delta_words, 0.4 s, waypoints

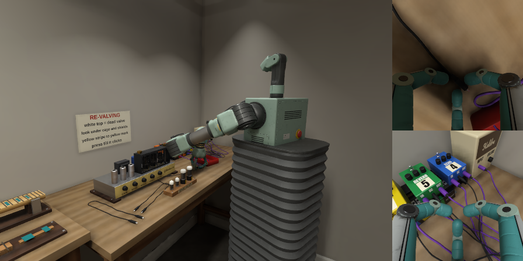R 73 350 1631, -22 54 82, 89 46 -7, 20, tips 0 -18 132, 16 9 132, -15 9 133. L 7 481 1293, -12 99 7, -65 -14 75, 27, tips 0 21 133, 21 -12 133, -16 -10 132. Base. Camera 482, 0 17 98, 100 -1 0

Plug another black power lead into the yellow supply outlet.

R right 0i499500500m500500500 L up 11 close 5t500498500i497502501m500501501 B500500500
